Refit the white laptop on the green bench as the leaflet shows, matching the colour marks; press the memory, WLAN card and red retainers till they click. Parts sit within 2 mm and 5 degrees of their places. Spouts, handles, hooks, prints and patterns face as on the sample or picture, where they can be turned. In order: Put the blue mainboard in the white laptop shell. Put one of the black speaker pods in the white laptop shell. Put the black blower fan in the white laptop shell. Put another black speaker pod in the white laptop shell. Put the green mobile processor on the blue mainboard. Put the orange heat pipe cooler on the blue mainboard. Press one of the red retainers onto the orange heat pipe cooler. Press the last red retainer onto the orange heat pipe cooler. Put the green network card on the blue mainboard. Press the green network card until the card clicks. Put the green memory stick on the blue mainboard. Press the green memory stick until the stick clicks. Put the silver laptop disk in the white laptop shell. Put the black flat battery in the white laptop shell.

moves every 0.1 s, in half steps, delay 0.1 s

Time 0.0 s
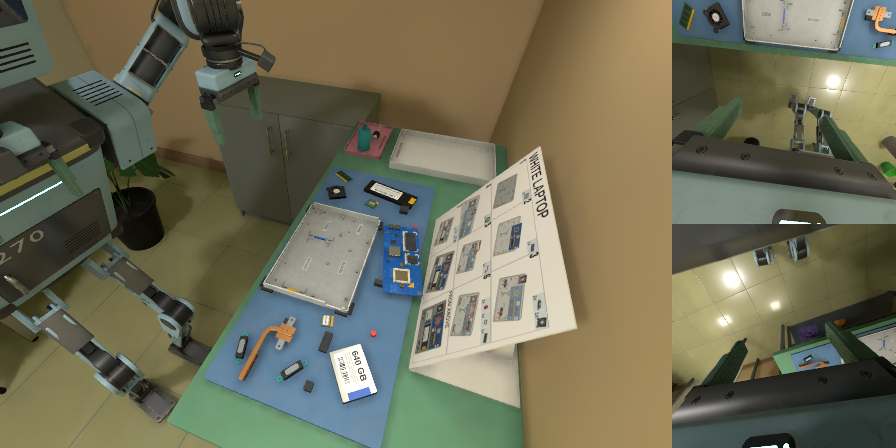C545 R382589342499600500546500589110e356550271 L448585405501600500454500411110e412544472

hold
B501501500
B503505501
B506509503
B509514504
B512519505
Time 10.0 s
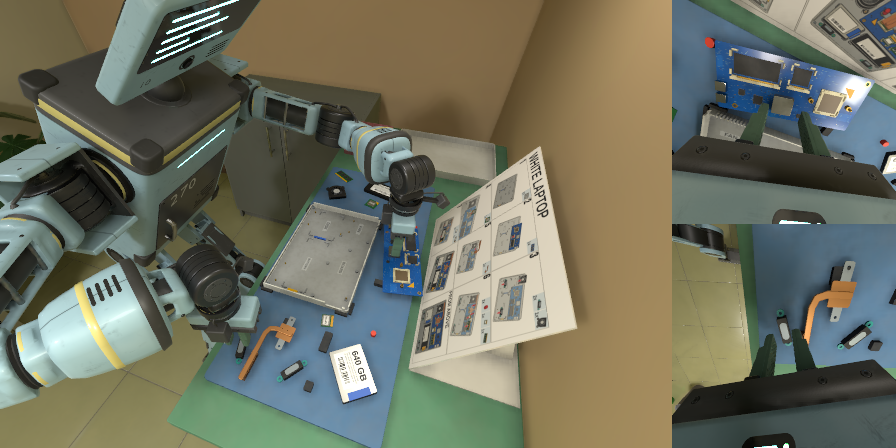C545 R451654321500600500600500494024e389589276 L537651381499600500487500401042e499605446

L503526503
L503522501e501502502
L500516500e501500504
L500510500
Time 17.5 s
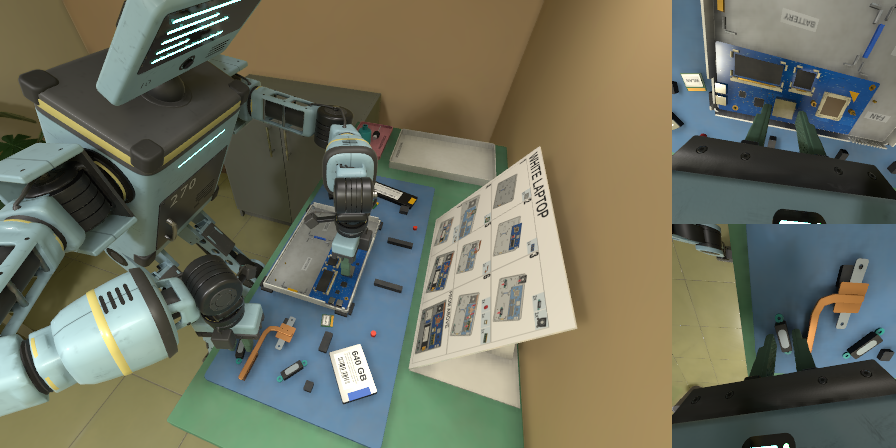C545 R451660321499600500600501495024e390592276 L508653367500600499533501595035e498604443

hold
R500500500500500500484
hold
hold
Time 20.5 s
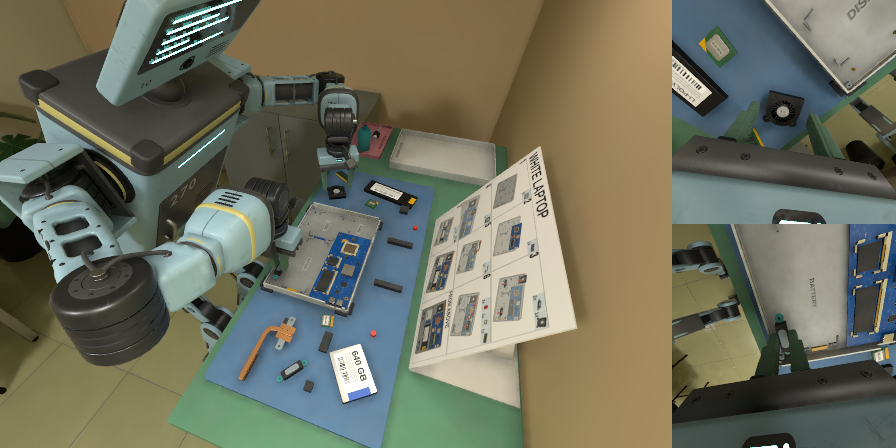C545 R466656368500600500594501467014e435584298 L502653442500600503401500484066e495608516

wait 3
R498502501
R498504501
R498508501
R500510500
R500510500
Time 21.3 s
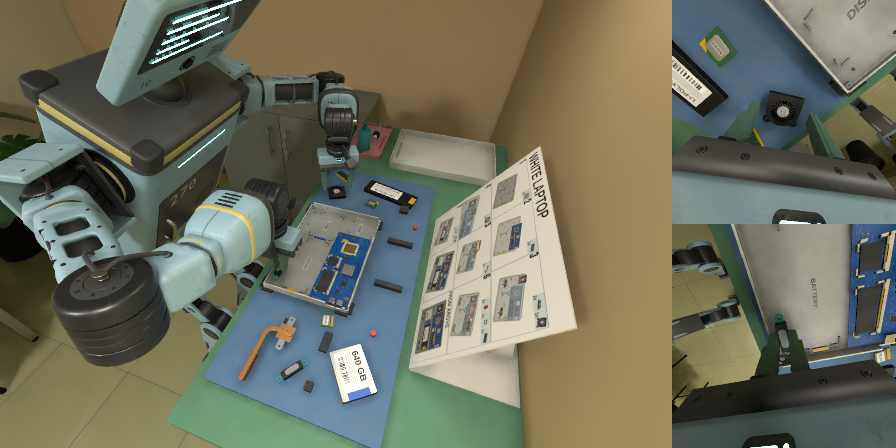C545 R465657368500600500594500467014e435585298 L502653442500600503401500484066e495608516

R500510500
R500510500
R500508500
hold
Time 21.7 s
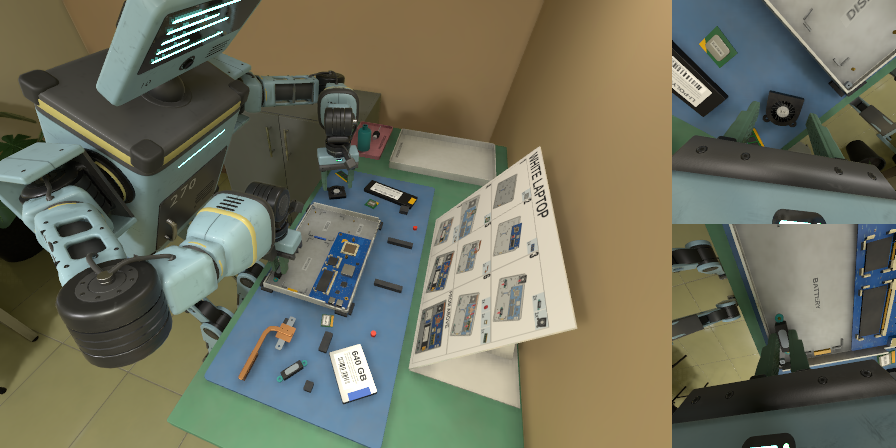C545 R465659368500600500594501467014e436586298 L502653442500600503401500484066e495608516

hold
R500500500
hold
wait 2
R500502500500500500510 L500512500
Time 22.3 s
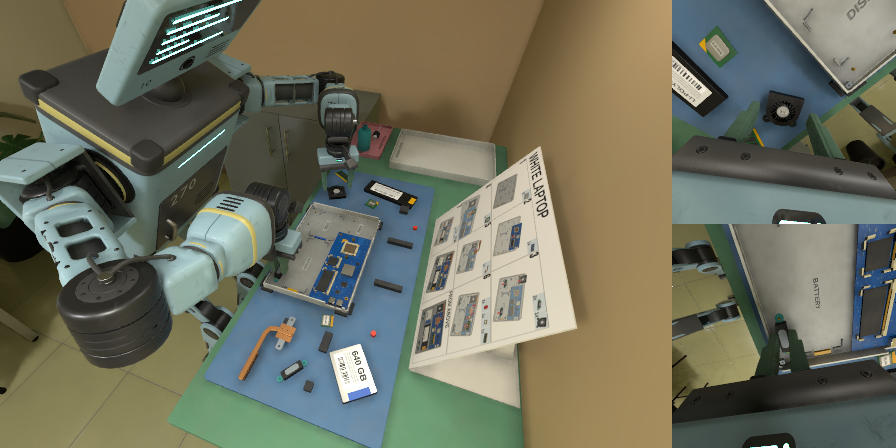C545 R465659368500600500594500467014e436586298 L502653442500600503401500484066e495608516

R500500500500500500505 L501522502
R501494502 L499526503
R501484502 L498522501
R500474500 L500516500
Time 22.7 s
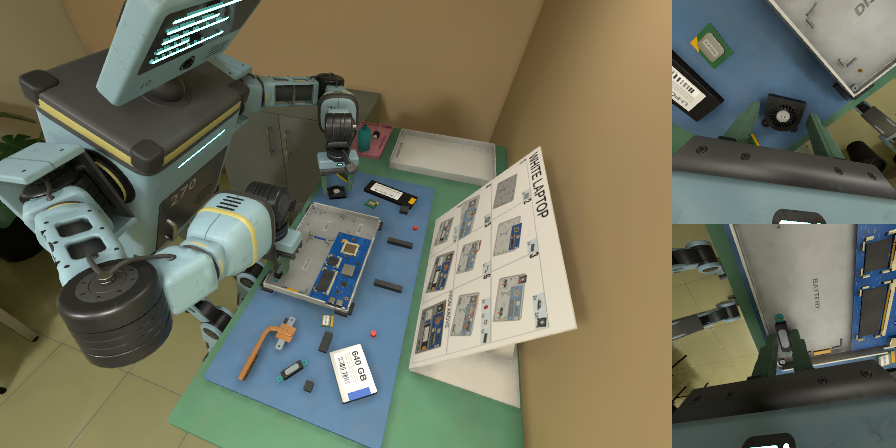C545 R465658368500600500594500467019e436586299 L502657443500600503401500484066e494610517

R499468498 L500512500
R500470500
R500478500
hold
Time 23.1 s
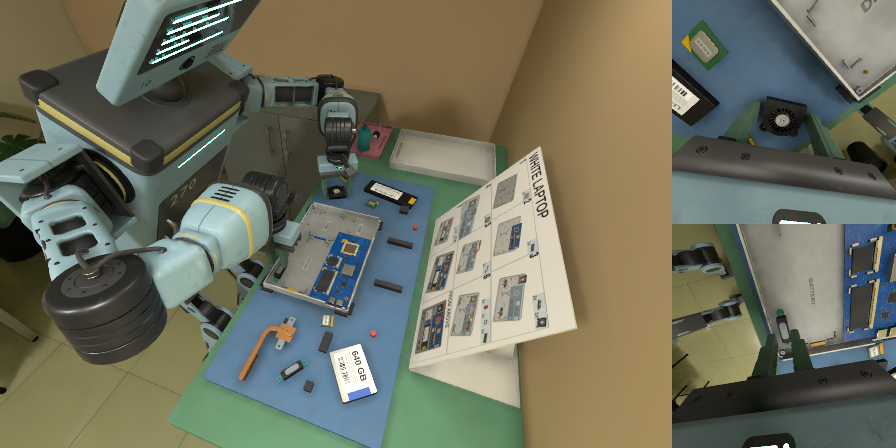C545 R465651368500600500594500467019e434583298 L502659443500600504401500484066e494611517

hold
R500500500 L500500500500502500478
hold
hold
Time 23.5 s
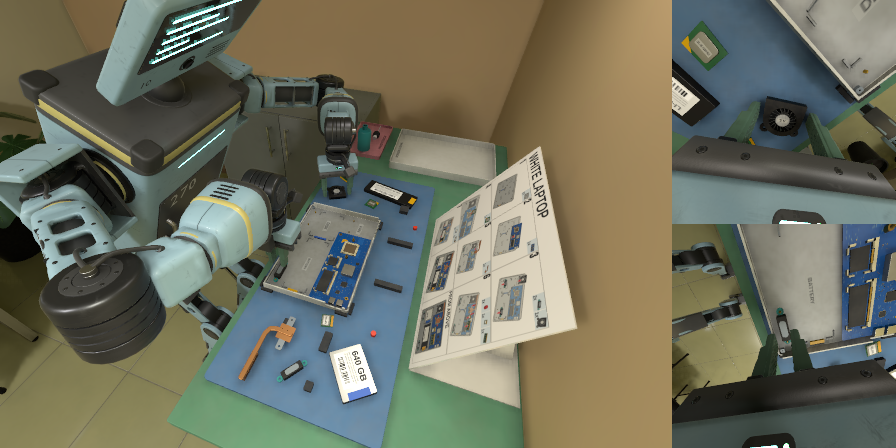C545 R465651368500600500594500467019e434582298 L502659443500600504401500485053e494611517

hold
hold
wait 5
R503500484500516500535 L500490500
R507500466500536500500 L499478498500498500500
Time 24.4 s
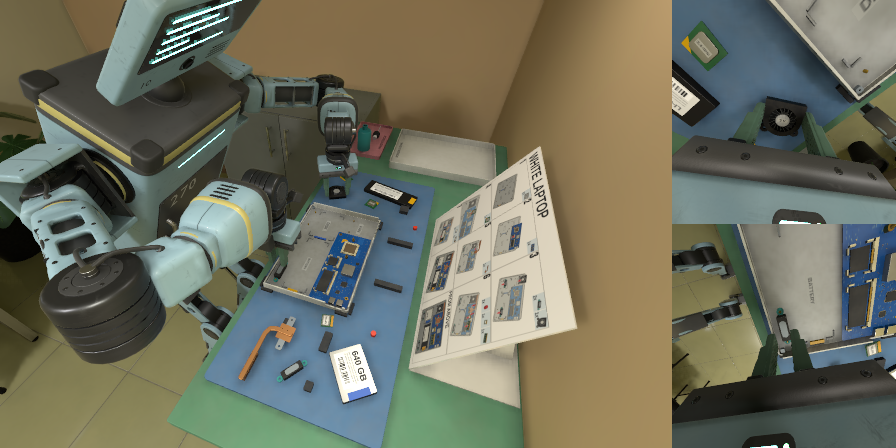C545 R465651368500600500594500466019e434582298 L502659443500600504401500485052e494611517

R510498447500556500500e466496470 L502462493500494500500
R514498433500572500500 L506456483500486500500
R518500421500586500500 L521468452500464500500
R518502415500592500500 L534486424500442500500
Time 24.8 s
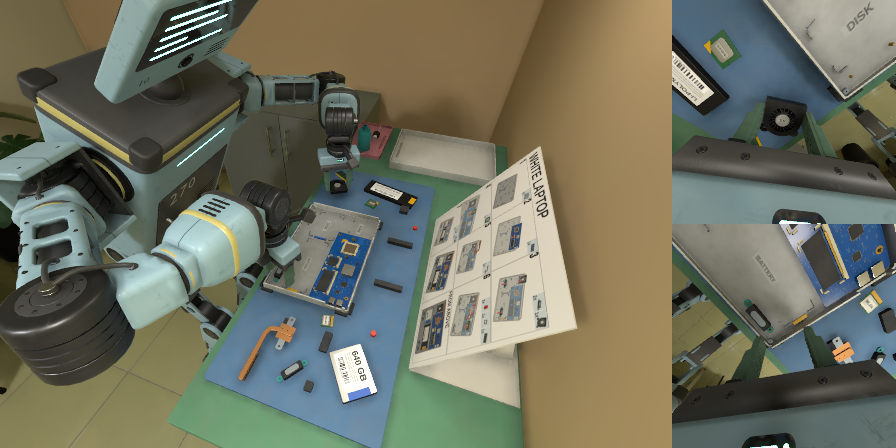C545 R468651356500600500568500427054e427582292 L503651440500600503403500476052e495608515

R519500412499594498500 L542494410497430499500
R519498412500596500500 L542498410497428497500
R519498412500596500500 L537500416497432497500
R518498415500592500500e464490483 L534500424497438497500e516498428
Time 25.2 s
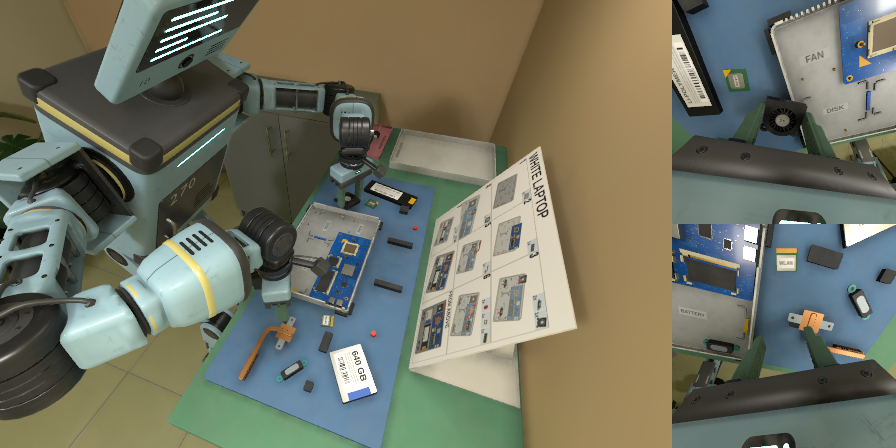C545 R472650336500600501503501400054e417584285 L511650421499600501427500432052e502609497

R517500419500586500500 L531500433499446496500e511494438
R516498426498580501500 L526502444499454496500
R513498436498572501500 L521506454497464497500
R512500445500562500500 L515514467497474499500
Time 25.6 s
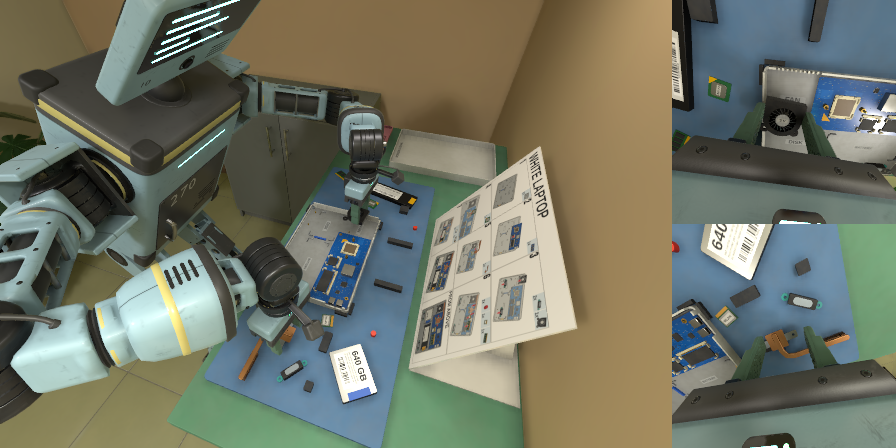C545 R476650320500600500443500418054e410584282 L517650407500600500458500409052e504609483

R511502454500552500500 L508520482500486500500
R507504461500542500500 L502522495
R504512477500524500500 L500514500
R504518492500510500500
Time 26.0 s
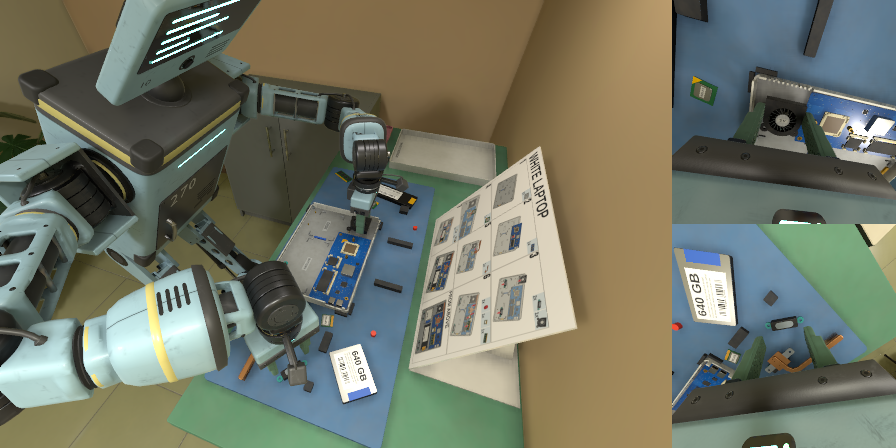C545 R478651310500600500418500443054e407585281 L519654404500600500467500406052e504611478

R502514499
hold
L501500502
hold
